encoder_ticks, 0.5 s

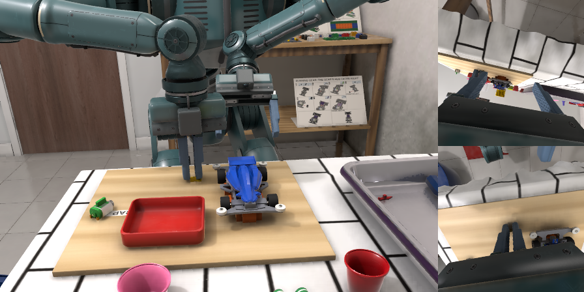R joints 90 39 -98 105 -92 81 -108, 442 -146 24, 0 1 -100, 11 99 1, 9. L joints 98 4 -119 133 -148 92 -52, 357 -23 50, 76 -19 -62, 22 97 -2, 96. Torso joints 256. Base. Camera 982 -233 283, -90 22 -37, 25 97 -3
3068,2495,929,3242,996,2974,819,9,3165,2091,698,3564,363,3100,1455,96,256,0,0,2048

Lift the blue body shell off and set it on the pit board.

3067,2494,929,3241,996,2974,819,24,3165,2091,698,3563,363,3100,1455,96,256,0,0,2048
